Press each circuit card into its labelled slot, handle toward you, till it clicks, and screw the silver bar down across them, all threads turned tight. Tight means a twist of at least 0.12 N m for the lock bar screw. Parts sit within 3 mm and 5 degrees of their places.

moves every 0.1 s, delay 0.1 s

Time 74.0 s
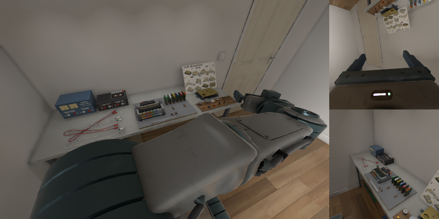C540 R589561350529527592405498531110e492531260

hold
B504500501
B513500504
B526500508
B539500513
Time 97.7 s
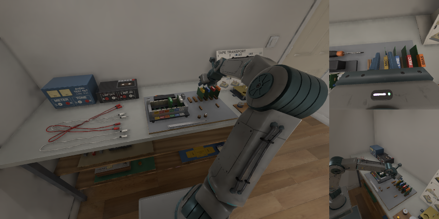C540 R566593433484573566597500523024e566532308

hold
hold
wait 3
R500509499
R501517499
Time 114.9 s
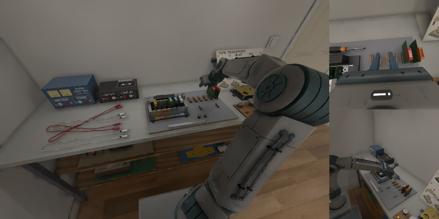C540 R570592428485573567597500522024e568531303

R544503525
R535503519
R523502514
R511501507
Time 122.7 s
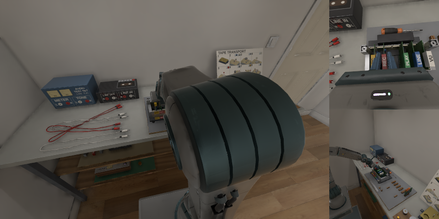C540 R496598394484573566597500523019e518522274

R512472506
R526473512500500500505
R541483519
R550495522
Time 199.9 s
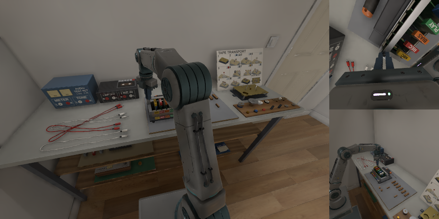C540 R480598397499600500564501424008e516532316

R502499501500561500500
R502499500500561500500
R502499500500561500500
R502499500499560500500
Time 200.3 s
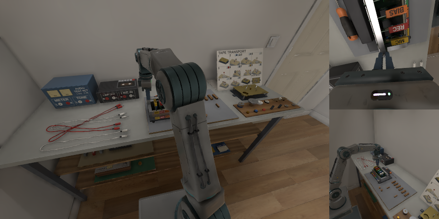C540 R480598397499600501497501400008e514532315

R502499500499560500500
R502499500500553500510
R502499500500515499507
R501499500500471500500
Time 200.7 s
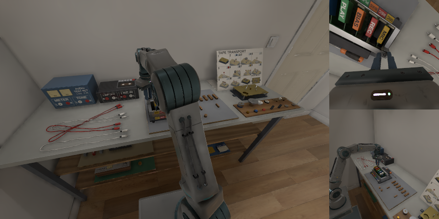C540 R480598397499600501432500427018e510533314

R500500500500445500500
R500500500501440500500
R499500500501440499500
R500500500500440499500
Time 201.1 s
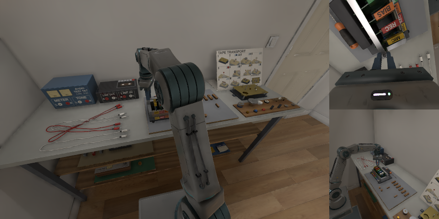C540 R480598397499600501493501400015e513532315

R499500500500439500500
R500500500500439500500
R500500500500440500500
R501499500500440500500
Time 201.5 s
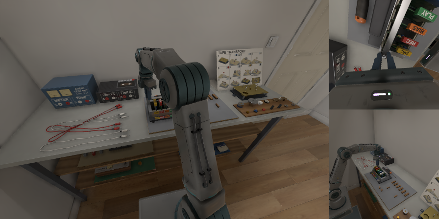C540 R480598397499600501576501435015e516532316

R500500500500440500500
R500500500500439500500e511501505
R500500500500439499500
R501500500500440500500
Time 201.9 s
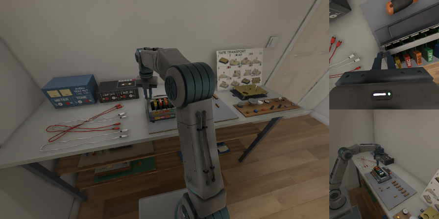C540 R480598397498600500600502503015e519533318

R499500499500440500500
R500501500500440500500
R500500500500440500500
R500500500500440500500
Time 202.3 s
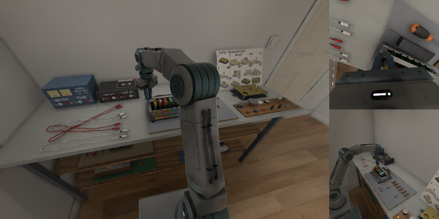C540 R480598397499600499557501582015e523533320

R500500500501439500500
R500500500501439500500
R500500500500440500500
R500500500500440500500
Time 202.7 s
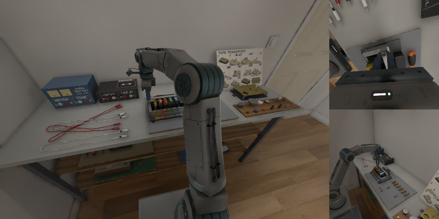C540 R480598397499600500487500599015e525534321

R500501500500440500500
R500500499500440500500
R500500500500440499500
R500500500500439500500
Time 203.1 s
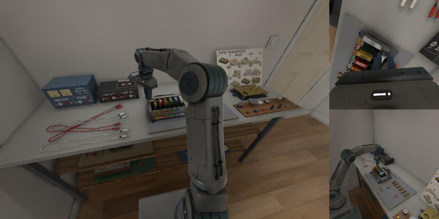C540 R480598397500600500412500548015e529535324

R500500500500439500500e513505508
R500500500500444500500
R500500500500463500500
R500500500
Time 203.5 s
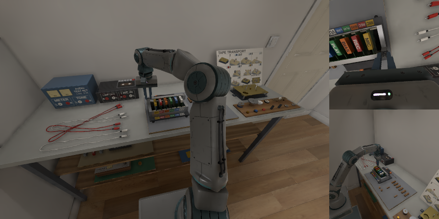C540 R480598397500600500402500478015e534537327

R500500500500497500500
hold
R500500500
R500500499500513500485
R500500500500535500500
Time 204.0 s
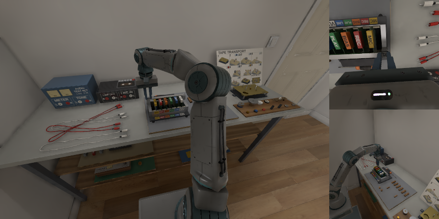C540 R480598397500600500403500476013e533536327

R501500500500553500500
R501500500500560500500
R501500500500560500500
R501500500500560500500
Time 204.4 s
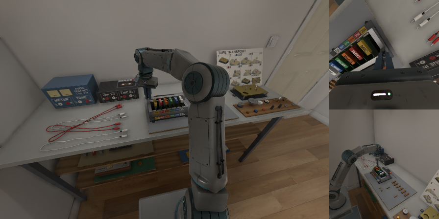C540 R480598397499600500411499545008e530535324

R501500500500561500500
R501499500500561500500
R501499500500561500500
R501499500500560500500
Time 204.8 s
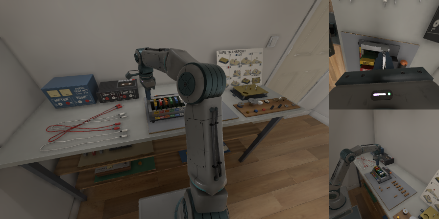C540 R480598397499600500463500593008e527534322

R501499500500560500500
R501499500500561500500
R501499500500561501500
R501499500500561501500
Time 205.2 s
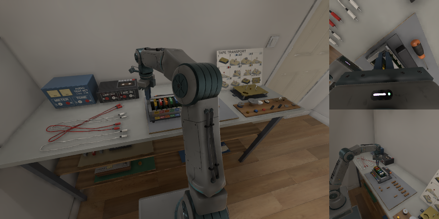C540 R480598397499600500544500590008e523533320

R501499500500561501500
R501499500499561500500
R501499500499560501500
R501499500500560501500
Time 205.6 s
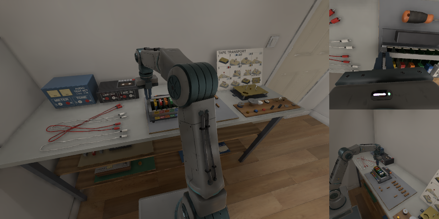C540 R480598397499600500596501527008e520533318

R501499500500561500500
R501499500500561500500
R502499500500560500500
R502499500500560500500
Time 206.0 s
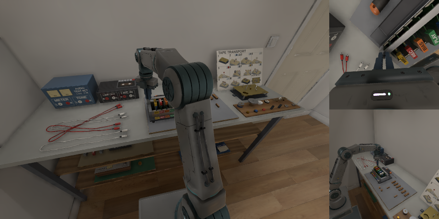C540 R480598397499600500579501438008e516532316

R502499500500561500500
R502499500500561500500
R502499500500561500500
R502499500500560500500
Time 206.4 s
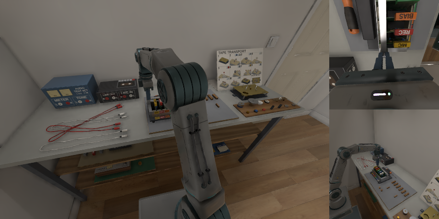C540 R480598397499600501507501400008e513532315

R502499500500560500500
R502499500500561500500
R502499500500536500510
R502499500500491500507
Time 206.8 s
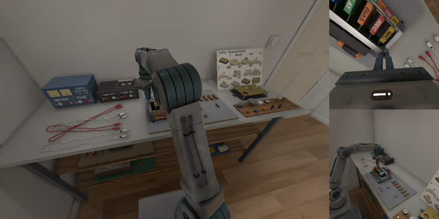C540 R480598397499600500432500427008e510533314

R502499500500455500500
R500500500500441500500
R499500500500440500500
R499500500501440500500
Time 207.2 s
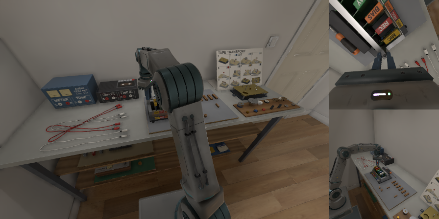C540 R480598397499600500483500401015e513533315

R500500500501440500500
R500500500500439500500
R500500500500440499500
R500500500500440499500
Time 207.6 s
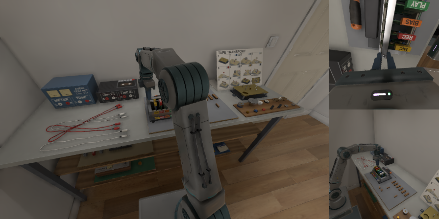C540 R480598397499600501553501415015e515532316

R500500500500440500500
R500500500500439500500
R500500500500439500500
R500500499500440500500
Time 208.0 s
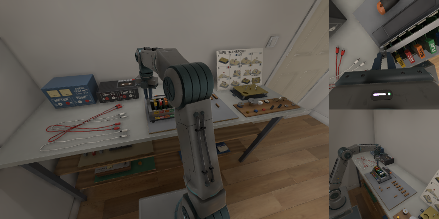C540 R480598397499600500600501493015e519533317

R500500500500440500500
R500500500500440500500e511501506
R500500500500440500500
R501500500500440500500
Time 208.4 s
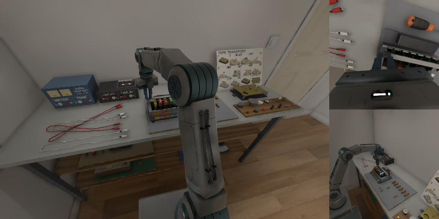C540 R480598397499600500573501569015e523533320

R500500500500439500500
R499500500500439500500
R500500500500440500500
R500500500500440500500
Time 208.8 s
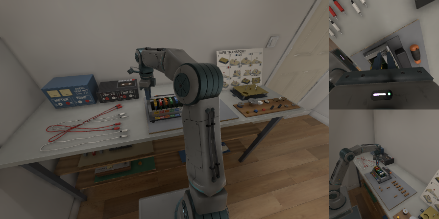C540 R480598397499600499497501600015e526534322

R500500500500440500500
R500501500500440500500
R500501500500440500500
R500500500500439500500
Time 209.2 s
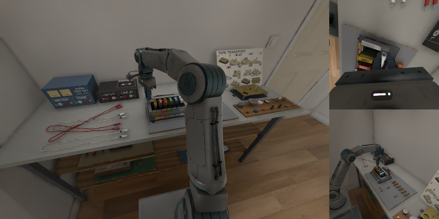C540 R480598397500600499425500566015e529535324

R500500500500464500485
R500500500500509500500
R501500499500545500500
R501500499500559500500
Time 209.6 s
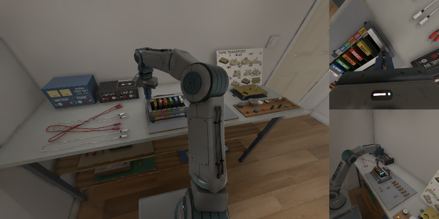C540 R480598397500600499411500545008e529535324

R501500499500561500500
R501499500500561500500
R500499500500561500500
R500499500500561500500
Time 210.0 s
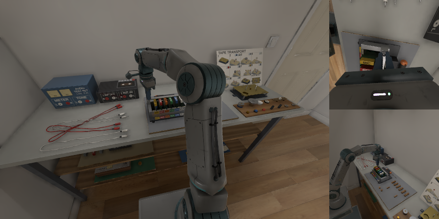C540 R480598397499600500473500596008e526534322

R500499500500561500500
R500499500500560500500
R500499500500560501500
R501499500500561501500
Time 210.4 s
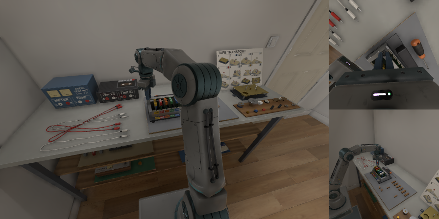C540 R480598397499600500553501585008e522533319

R501499501500561501500
R501499501500561500500
R501499501500560500500
R501499501500561500500
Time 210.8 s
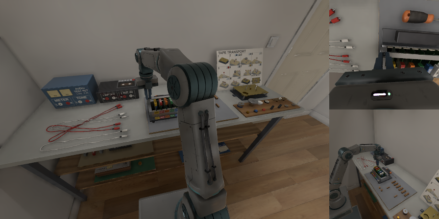C540 R480598397499600500596501527008e520533318

R501499501500561500500
R501499501500561500500
R502499501500560500500
R502499501500560500500
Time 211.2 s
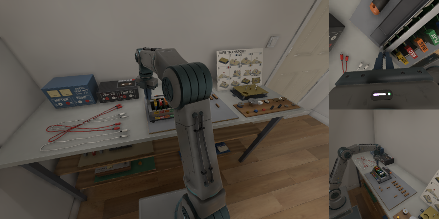C540 R480598397499600500579501438008e516533316

R502499501500560500500
R502499500500561500500
R502499500500561500500
R502499500500561500500
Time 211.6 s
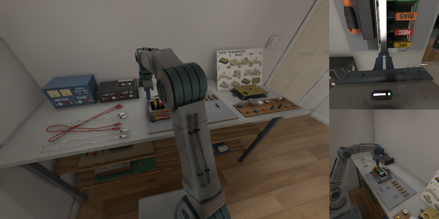C540 R480598397499600500518500402008e514533315

R501499500500561500500
R501499500500561500500
R501499501500548500500
R501499501500526500500
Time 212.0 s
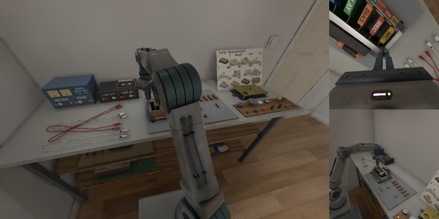C540 R480598397499600500431500427008e510533314

hold
hold
hold
R501499501500500499510
